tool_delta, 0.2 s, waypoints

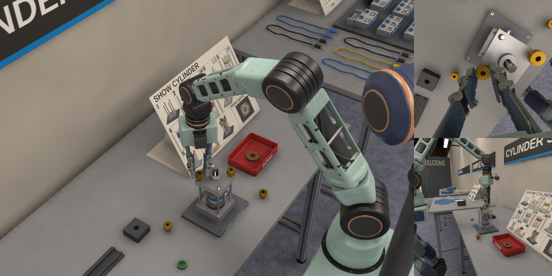R -30 1104 1077, 1 100 0, 99 -1 17, 24. Camera 1289, -1 67 74, 100 1 0

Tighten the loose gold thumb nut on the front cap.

R500500500500501554492
